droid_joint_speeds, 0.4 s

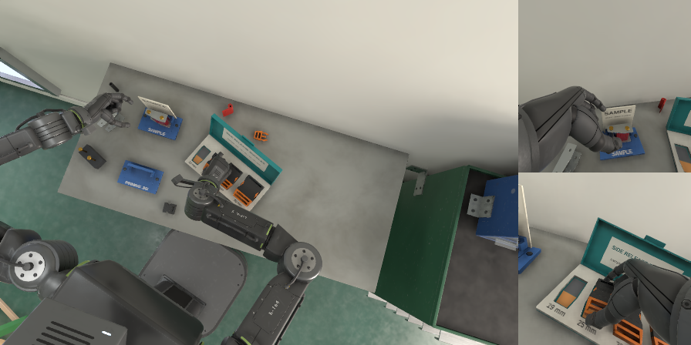R joints 67 11 -96 107 19 -81 115, 458 111 886, 11 33 -94, 99 -11 8, 42, tips 13 2 105, 13 76 106, 5 38 53, -8 36 46, -19 35 43. L joints 88 104 -96 133 59 -39 84, 433 353 1021, 29 -51 -81, -87 -50 0, 34, tips 13 -7 104, 13 -71 105, 5 -36 62, -8 -33 56, -18 -32 51. Torso joints 733. Base. Camera 370 -91 1911, 14 7 -99, 56 -83 2

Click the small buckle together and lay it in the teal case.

[-0.04, 0.04, -0.03, -0.01, -0.11, 0.11, 0.02, 0.66, 0.003, -0.002, 0.000, -0.001, 0.001, 0.000, 0.000, 0.000, 0.000, 0.000, 0.000, 0.000, 0.000, 0.000, 0.000, 0.00, 0.00, 0.00, 0.00, 0.00, 0.00, 0.00, 0.58, 0.000, 0.000, 0.000, 0.000, 0.000, 0.000, 0.000, 0.000, 0.000, 0.000, 0.000, 0.000, 0.000, 0.000, 0.000, 0.000, 0.000, 0.000, 0.000]
